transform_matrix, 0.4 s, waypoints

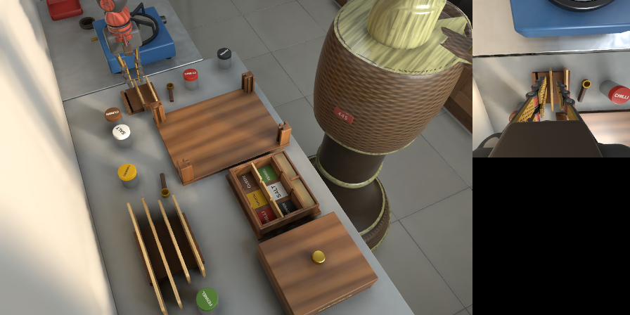R 500 -574 74, 0 0 -100, -93 38 0, 22. Base. Camera 935 281 917, -42 -40 -82, -69 72 0
matrix: -0.375 -0.927 0.002 0.500 -0.927 0.375 -0.004 -0.574 0.003 -0.004 -1.000 0.074; gripper: 0.022
base: 0.000 0.000 0.000

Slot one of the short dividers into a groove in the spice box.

matrix: -0.379 -0.925 0.003 0.500 -0.925 0.379 -0.004 -0.574 0.003 -0.004 -1.000 0.041
